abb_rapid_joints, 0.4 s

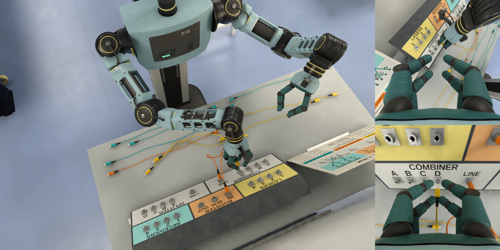R joints 64 -6 -55 68 28 -93 143, 594 61 116, 45 3 -89, 2 -100 -2, 14, tips 19 -15 131, 19 15 131, -19 9 129, -19 -10 130. L joints 52 44 -9 100 87 -101 66, 525 239 299, 36 -61 -71, -86 -50 0, 20, tips 19 18 131, 19 -18 131, -19 -17 131, -19 17 131. Torso joints 641. Base. Camera 767 -188 1075, -37 12 -92, 37 93 -3
T_ROB_R: MoveAbsJ [64.2,-6.2,-55.2,67.6,28.0,-93.4,142.6], vmax, fine, tool0;
T_ROB_R: g_MoveTo 13.7;
T_ROB_R: Set_thumb [18.6,-14.8,131.1];
T_ROB_R: Set_index [18.6,15.1,131.1];
T_ROB_R: Set_middle [-18.6,8.7,129.0];
T_ROB_R: Set_ring [-18.6,-10.4,129.5];
T_ROB_L: MoveAbsJ [52.3,44.3,-9.4,99.8,86.7,-101.1,66.2], vmax, fine, tool0;
T_ROB_L: g_MoveTo 19.9;
T_ROB_L: Set_thumb [18.6,18.1,131.3];
T_ROB_L: Set_index [18.6,-18.0,131.0];
T_ROB_L: Set_middle [-18.6,-17.3,131.1];
T_ROB_L: Set_ring [-18.6,17.4,131.0];
Set_torso [641.2];
Set_base [0.0,0.0,0.0];

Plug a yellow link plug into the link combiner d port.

T_ROB_R: MoveAbsJ [64.3,-6.5,-55.2,66.1,27.8,-92.3,142.1], vmax, fine, tool0;
T_ROB_R: g_MoveTo 13.5;
T_ROB_R: Set_thumb [18.6,-15.4,131.3];
T_ROB_R: Set_index [18.6,14.6,130.6];
T_ROB_R: Set_middle [-18.6,-0.2,124.8];
T_ROB_R: Set_ring [-19.1,-0.7,124.9];
T_ROB_L: g_MoveTo 19.8;
T_ROB_L: Set_thumb [18.6,18.0,131.3];
T_ROB_L: Set_middle [-18.6,-16.9,130.4];
T_ROB_L: Set_ring [-18.6,17.6,131.1];
